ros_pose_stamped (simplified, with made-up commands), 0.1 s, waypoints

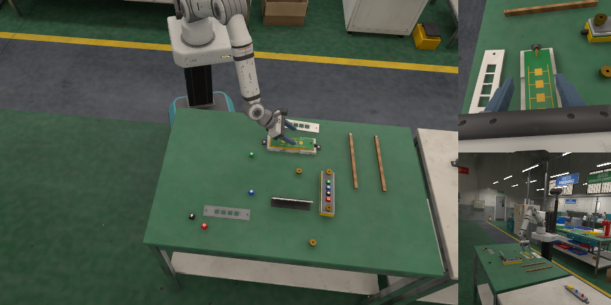R 654 300 64, 24 74 -63, 95 -31 -1, 64. Base. Camera 1420 -135 1206, -54 12 -83, 20 98 0
pose: {position: {x: 0.6539, y: 0.2999, z: 0.0641}, orientation: {x: -0.734, y: -0.527, z: -0.344, w: 0.256}}
gripper: {position: 0.0638}
base: {forward: 0.0000, left: 0.0000, turn_left: 0.000}

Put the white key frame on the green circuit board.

pose: {position: {x: 0.6065, y: 0.3256, z: 0.0886}, orientation: {x: -0.733, y: -0.528, z: -0.346, w: 0.252}}
gripper: {position: 0.0678}
